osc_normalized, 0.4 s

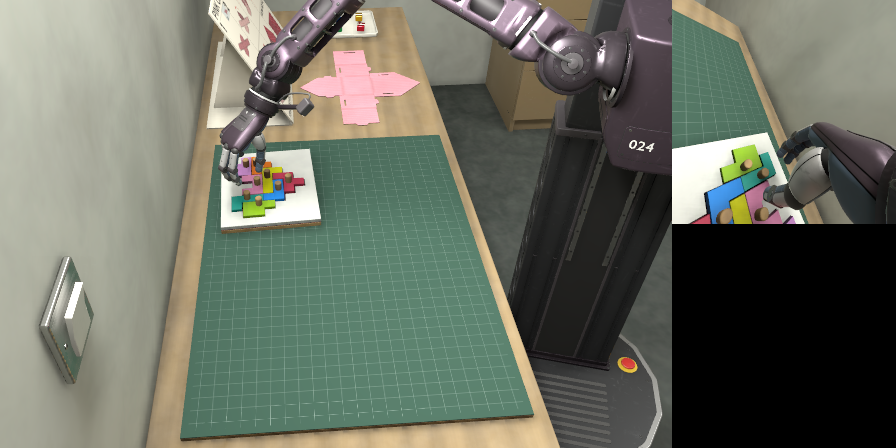R 177 -678 85, 0 0 -100, 81 -59 0, 37, tips 12 15 105, 20 64 106, 6 64 106, -8 33 55, -18 33 50. Base. Camera 1039 -305 788, -72 -18 -67, -23 97 -1

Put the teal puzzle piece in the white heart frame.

[-0.351, 0.133, 0.304, 0.000, 0.000, 0.000, -0.12, 0.000, 0.000, 0.000, 0.000, 0.000, 0.000, 0.000, 0.000, 0.000, 0.000, 0.000, 0.000, 0.000, 0.000, 0.000, 0.000, 0.000, 0.000]
